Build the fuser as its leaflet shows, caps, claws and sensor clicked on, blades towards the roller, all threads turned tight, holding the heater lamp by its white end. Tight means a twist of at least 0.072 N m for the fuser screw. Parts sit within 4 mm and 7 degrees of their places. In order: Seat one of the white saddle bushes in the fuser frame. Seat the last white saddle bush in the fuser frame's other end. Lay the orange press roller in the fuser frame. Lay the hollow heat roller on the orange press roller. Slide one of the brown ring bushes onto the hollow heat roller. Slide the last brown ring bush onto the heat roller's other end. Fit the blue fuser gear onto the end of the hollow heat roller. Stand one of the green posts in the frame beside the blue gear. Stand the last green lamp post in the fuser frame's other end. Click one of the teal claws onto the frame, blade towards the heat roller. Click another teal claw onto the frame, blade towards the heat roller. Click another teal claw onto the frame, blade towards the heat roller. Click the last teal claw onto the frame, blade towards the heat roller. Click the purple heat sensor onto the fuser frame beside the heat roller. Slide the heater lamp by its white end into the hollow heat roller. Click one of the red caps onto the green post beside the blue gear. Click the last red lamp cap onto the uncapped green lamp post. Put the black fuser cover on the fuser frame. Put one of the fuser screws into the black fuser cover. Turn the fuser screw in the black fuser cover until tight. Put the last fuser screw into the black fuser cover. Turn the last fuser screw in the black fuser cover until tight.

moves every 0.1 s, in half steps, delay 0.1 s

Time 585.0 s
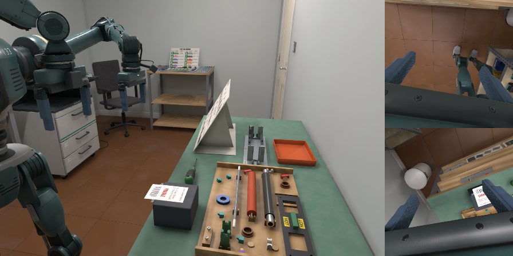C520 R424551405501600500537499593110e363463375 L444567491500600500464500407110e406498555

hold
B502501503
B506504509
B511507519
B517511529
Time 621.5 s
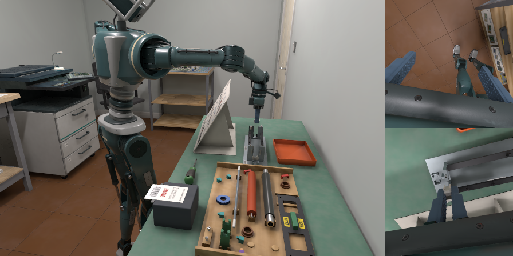C520 R578607559499600500478499403011e536525504 L435567681500600500563500422110e362498680

hold
hold
hold
R500508500
R500514500
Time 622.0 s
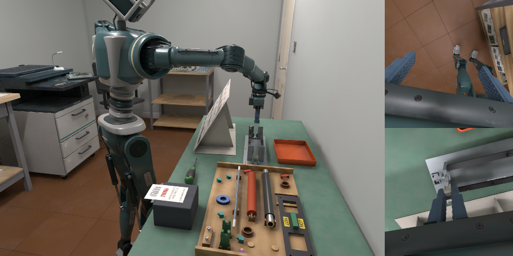C520 R578607559499600500478499403011e536525504 L435567681500600500563500422110e361498680

R500518500
R500518500
R500514500
R500510500
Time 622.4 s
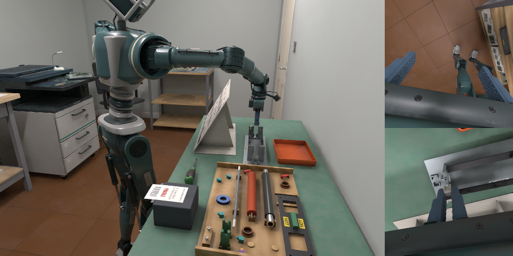C520 R578610559499600500478499403011e536526504 L435567681500600500563500422110e361498680

R500506500
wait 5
R500502500
hold
hold
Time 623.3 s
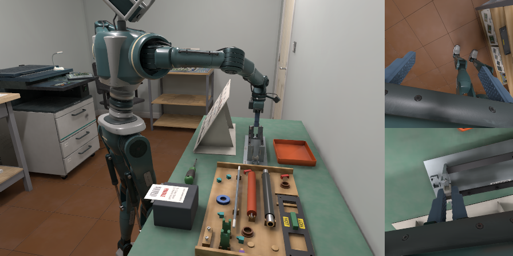C520 R578612559499600500478499403011e536527505 L435567681500600500563500422110e361498680

hold
R500518498
R500536498
R500548500
R500548500
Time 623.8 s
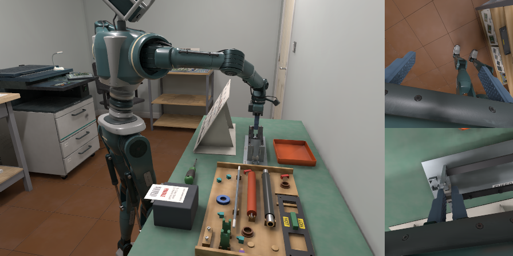C520 R578617559499600500478499403011e536528506 L435567681500600500563500422110e361498680

R500544500
R500538500
R500528500
R500518500
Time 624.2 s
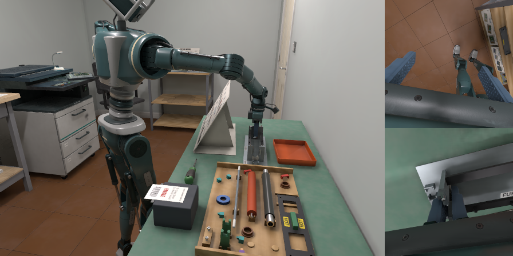C520 R578625559499600500478499403011e536533509 L435567681500600500563500422110e361498680

hold
R500502500
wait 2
R500502500500500500510
R500502500500500500508
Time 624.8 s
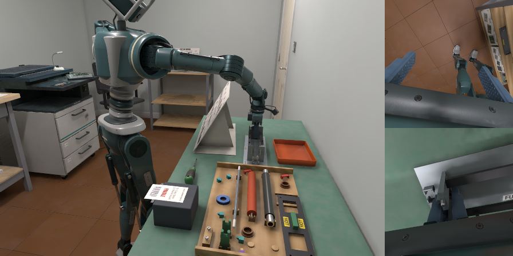C520 R578627559499600500478499403011e536534509 L435567681500600500563500422110e361498680

hold
hold
hold
hold
R500476500
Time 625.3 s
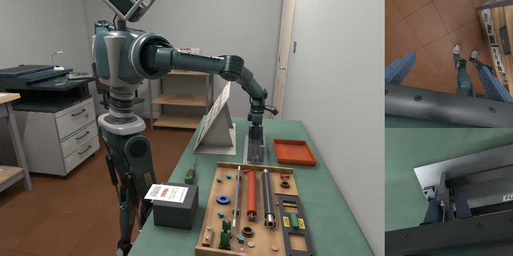C520 R578627559499600499478499403019e537534509 L435567681500600500563500422110e361498680

R500450500
R502430500
R500426498500502500523
R497434488500506500500
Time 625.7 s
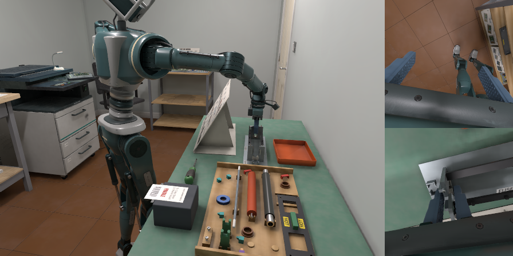C520 R578618559499600500478500403019e536530506 L435567681500600500563500422110e361498680

R495450474500510500500
R490470459500516502500
R487484449500522502500e483484453
R487494443500524500500
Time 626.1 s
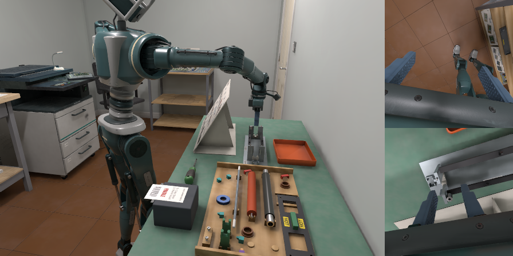C520 R577607554499600500471500404042e534525498 L435567681500600500563500422110e361498680

R487498441500524500500
R485500441498524500500
R487500441500524500500
R484500435500528500500
